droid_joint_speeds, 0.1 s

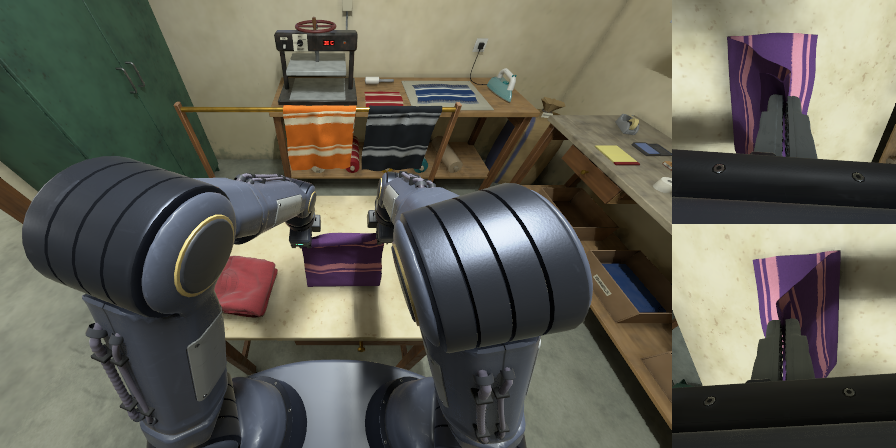R joints -70 41 -69 110 24 39 -97, 463 -119 1067, 30 0 -95, -95 1 -30, 3. L joints -61 36 -48 109 2 35 -73, 463 82 1050, 29 0 -96, 96 0 29, 2. Torso joints 590. Base. Head 0 50. Camera 49 0 1599, 64 0 -77, 0 -100 0

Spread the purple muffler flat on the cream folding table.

[0.33, 0.14, 0.25, -0.16, 0.09, -0.10, -0.07, 0.95, 0.29, 0.19, 0.18, -0.15, 0.08, -0.11, -0.10, 0.96, 0.000, 0.000, 0.000, 0.00, 0.00, 0.00]
